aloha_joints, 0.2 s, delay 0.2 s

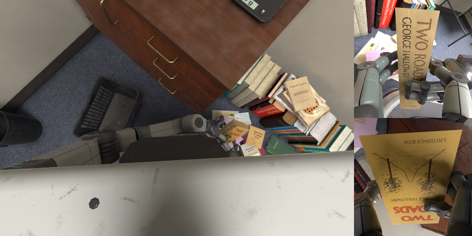R joints -36 5 -6 81 -1 35 -51, 208 -287 365, 87 15 -48, 18 80 57, 105, tips 0 -61 146, 12 61 147, -12 61 147. L joints 32 0 -86 54 -83 22 -148, 236 -280 405, -18 -80 -57, -85 -17 50, 43, tips 0 31 146, 12 -29 147, -12 -29 147. Torso joints 109. Camera 219 -5 1215, 13 -2 -99, -5 -100 2
[0.566, 0.001, -1.492, 0.942, -1.456, 0.381, -2.578, 0.34, 0.000, 0.031, 0.146, 0.012, -0.029, 0.147, -0.012, -0.029, 0.147, -0.624, 0.089, -0.103, 1.416, -0.024, 0.611, -0.887, 0.83, 0.000, -0.061, 0.146, 0.012, 0.061, 0.147, -0.012, 0.061, 0.147, 0.109]

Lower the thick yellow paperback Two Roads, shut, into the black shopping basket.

[0.566, 0.001, -1.492, 0.942, -1.457, 0.381, -2.579, 0.19, 0.000, 0.000, 0.133, 0.012, -0.005, 0.139, -0.012, -0.005, 0.139, -0.623, 0.088, -0.103, 1.412, -0.024, 0.615, -0.889, 0.83, 0.000, -0.062, 0.146, 0.012, 0.062, 0.147, -0.012, 0.062, 0.147, 0.109]
